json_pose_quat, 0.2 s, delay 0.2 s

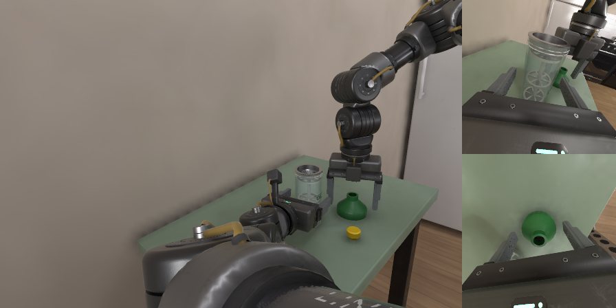R 381 -438 33, 0 0 -100, -99 -16 1, 92. L 464 -340 72, -3 -99 -17, -100 3 0, 88. Camera 247 249 432, 55 -76 -36, -83 -56 -9
{"right": {"position": [0.381, -0.438, 0.033], "rotation": [0.003, 0.762, -0.648, -0.001], "gripper": 0.092}, "left": {"position": [0.464, -0.340, 0.072], "rotation": [0.464, 0.531, -0.549, 0.448], "gripper": 0.088}}

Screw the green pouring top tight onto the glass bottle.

{"right": {"position": [0.381, -0.437, 0.016], "rotation": [0.002, 0.761, -0.648, 0.000], "gripper": 0.050}, "left": {"position": [0.464, -0.355, 0.070], "rotation": [0.464, 0.533, -0.548, 0.448], "gripper": 0.034}}
